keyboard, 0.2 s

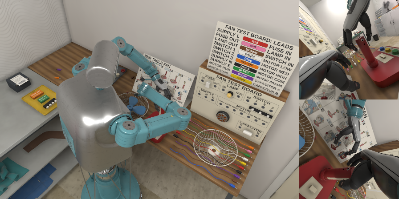R 102 1118 1045, 28 93 -23, 61 0 79, 54, tips 15 12 125, 21 81 126, 4 81 125. L 116 1162 1155, 11 92 -37, -73 33 60, 60, tips 15 -9 124, 21 -84 125, 4 -84 125. Base. Camera 1281, 2 71 70, 100 -2 0

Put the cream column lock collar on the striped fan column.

R> a6 r20 w5 x2 thumb 0 1 0 index 0 -2 0 middle 0 -1 0 L> a24 f2 w14 z10 thumb 0 5 0 index 0 -6 0 middle 0 -5 0
